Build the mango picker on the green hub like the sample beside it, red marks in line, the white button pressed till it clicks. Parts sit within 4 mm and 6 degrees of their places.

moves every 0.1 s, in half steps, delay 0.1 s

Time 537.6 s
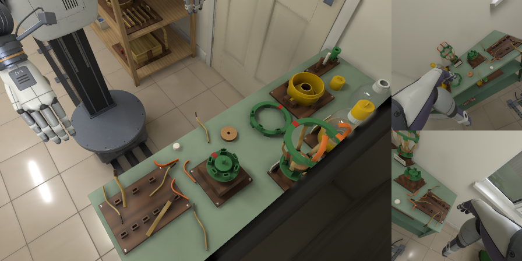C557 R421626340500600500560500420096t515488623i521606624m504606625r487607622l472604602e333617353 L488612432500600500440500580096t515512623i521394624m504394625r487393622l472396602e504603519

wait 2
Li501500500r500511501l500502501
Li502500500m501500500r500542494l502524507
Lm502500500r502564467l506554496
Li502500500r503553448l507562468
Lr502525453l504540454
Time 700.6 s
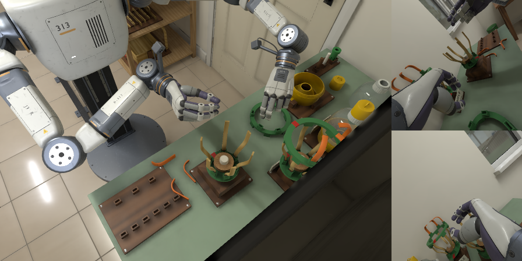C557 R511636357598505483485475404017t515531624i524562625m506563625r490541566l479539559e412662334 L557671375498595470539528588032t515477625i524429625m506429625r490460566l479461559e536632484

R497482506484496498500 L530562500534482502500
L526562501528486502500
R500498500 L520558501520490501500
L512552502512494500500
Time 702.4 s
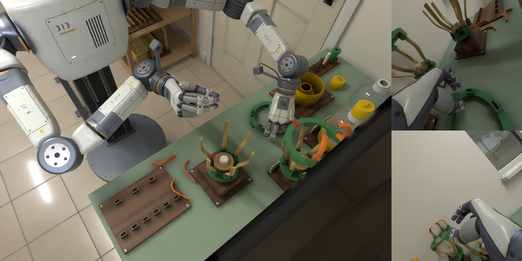C557 R511633358599503485487467407017t515531624i524562625m506563625r490541566l479539559e412659331 L564696376499600495526505596032t515477625i524429625m506429625r490460566l479461559e537639473

L500516498
L500510498
L500506500
hold
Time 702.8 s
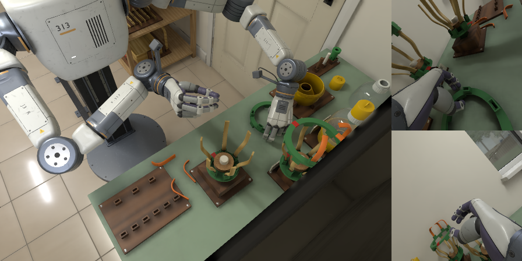C557 R511633358599503485487467407017t515531624i524562625m506563625r490541566l479539559e412659331 L564700376498600495526506596032t515477625i524429625m506429625r490460566l479461559e537640472

hold
Lt500493500i500505500m500505500
hold
Lt500493500i500505500
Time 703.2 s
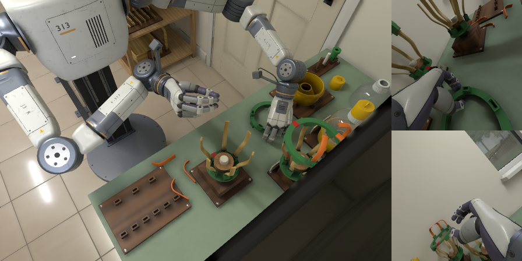C557 R511633358599503485487467407017t515531624i524562625m506563625r490541566l479539559e412659331 L564700376498600495526505596024t515472625i524433625m506433625r490460566l479461559e537641472

Lt500495500i500505500m500505500
Lt500495500i500505500
Lt500495500i500505500m500505500
Lt500495500i500505500m500505500
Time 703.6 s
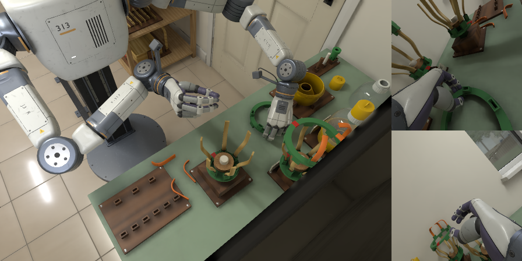C557 R511633358599503485487467407017t515531624i524562625m506563625r490541566l479539559e412659331 L564700376498600495526505596013t515467625i524438625m506438625r490460566l479461559e537641472

Lt500495500i500505500m500505500
Lt500500499i500500499m500505500
Lt500493498i499503499m500502499
Lt501483494i499507497m500505497r500500498l500499498
Lt502474490i498511496m499508495r500500497l501500497
Lt503474490i498512496m499510495
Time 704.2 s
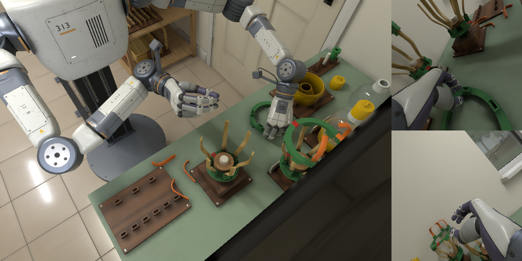C557 R511633358599503485487467407017t515531624i524562625m506563625r490541566l479539559e412659331 L564700376498600495526505596009t515465625i524440625m506441625r490460566l479461559e537641472

Lr500500497l501500497
Lt503476490i498512496r500500497
Lm500511495l500500498
Li498513495r500500497l500500498
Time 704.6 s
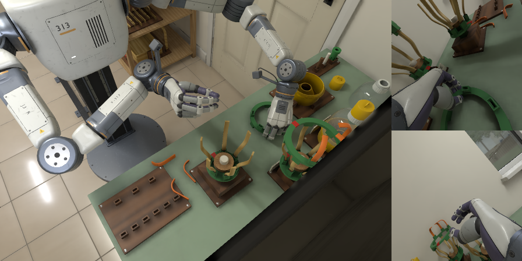C557 R511633358599503485487467407017t515531624i524562625m506563625r490541566l479539559e412659331 L564700376498600495526506596007t515463624i524440625m506441625r490460562l479461555e537641472

hold
R498496498498500502500 L500498500r500499497l500499498
R493490491496498503500 L500492500
R486480482493494507500 L500478500
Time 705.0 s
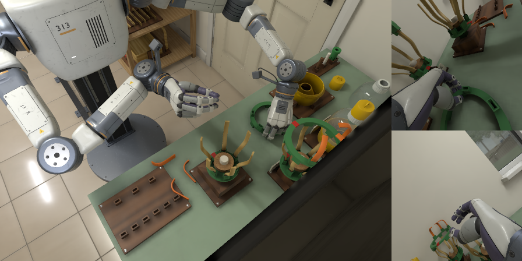C557 R511632357599504485487466407017t515531624i524562625m506563625r490541566l479539559e411658330 L564700376498600495526506596007t515463624i524441625m507441625r490459558l479460553e537640472

R479468471488490513500 L498462500r500499498l500499499
R471462460482488518500e449450441 L496444501496498499500
R466460453477486523500e434438431 L494432503488498500500
R462466449477484525500e422434432 L491426507480494499500r499499499l500499499
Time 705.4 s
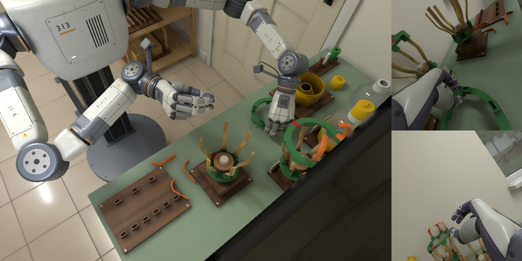C557 R506627351599512491497457410017t515531624i524562625m506563625r490541566l479539559e405653323 L563692376498600493525507596007t515463624i524441625m507441625r490459556l478459552e537638474

R460474449477484525500e413436438 L487426510474492501500
R460482449477484525500e406436446 L482426512467490502500
R460490449475484525500e405434456 L480426514464488501500
R462494449477482525500e404438466 L476424515462486501500
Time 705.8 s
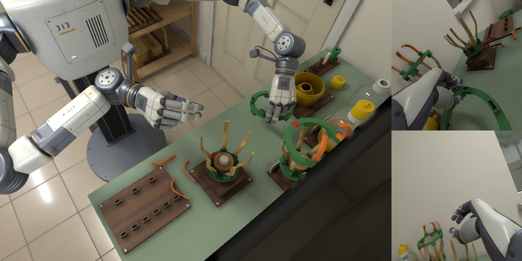C557 R498623340595530499517442420017t515531624i524562625m506563625r490541566l479539559e384637309 L560675377499596471519529594007t515463624i524441625m507441625r490458556l478458551e535631488

R462496449477482525500e403438473 L474416515462484501500
R462498447477484525500 L470410514461482503500
R462504449475484525500 L466406514463482503500
R464514449474484527500 L464408514465480504500
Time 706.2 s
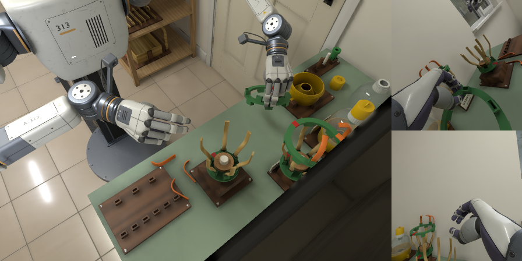C557 R491623331590544503534435432017t515531624i524562625m506563625r490541566l479539559e370628306 L555660379502586450509550586007t515463624i524441625m507441625r490458556l478458551e531624498

R464526449476484527500 L463410509467478506500
R466536451479484524500e433460506 L463418505470476510500e485468524
R469542456479486522500 L464428499472474515500e476480529
R476540465484490518500 L467442494473472519500e486492518
